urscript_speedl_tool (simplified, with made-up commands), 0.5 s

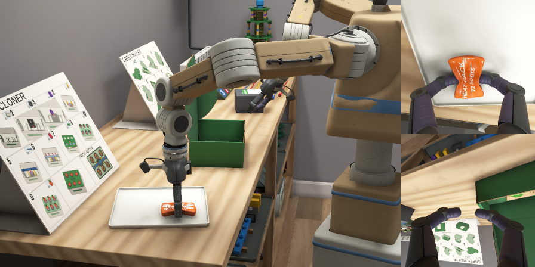R 177 500 1872, -46 84 30, -55 0 -84, 24, tips 0 -20 130, 0 20 130. L -56 606 1304, 3 100 0, -5 0 100, 30, tips 0 23 131, 0 -23 131. Base. Camera 1409, 0 29 96, 100 0 0

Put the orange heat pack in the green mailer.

right: speedl(in_tool([0.000, 0.000, 0.000, 0.00, 0.00, 0.00]), a=5)
right: rq_move(207)
right: set_thumb([0.000, 0.000, 0.000])
right: set_index([0.000, 0.000, 0.000])
left: speedl(in_tool([0.000, 0.000, 0.000, 0.00, 0.00, 0.00]), a=5)
left: rq_move(246)
left: set_thumb([0.000, -0.011, -0.008])
left: set_index([0.000, 0.022, -0.012])
set_base([0.000, 0.000, 0.000])
